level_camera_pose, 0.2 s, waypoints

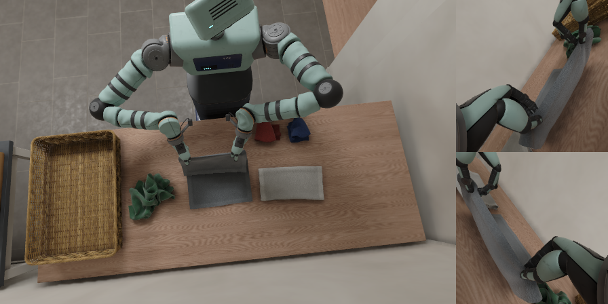R -181 1050 179, 6 99 -16, 34 -17 -92, 0, tips 12 29 106, 14 43 105, 3 42 106. L 18 1050 202, -5 99 -16, 26 17 95, 3, tips 14 -33 103, 18 -48 104, 3 -49 104. Base. Camera 1186, -1 98 20, 100 1 0
R455762295506599484534483408000t500500500i500500500m500500500 L504763301495599484526517595003t500500500i500500500m500500500 B500500500

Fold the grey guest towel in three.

R455762292504599488534488407000t502522492i502488496m501492496 L505762298497599488525512596000t500489495i499508497m500503499
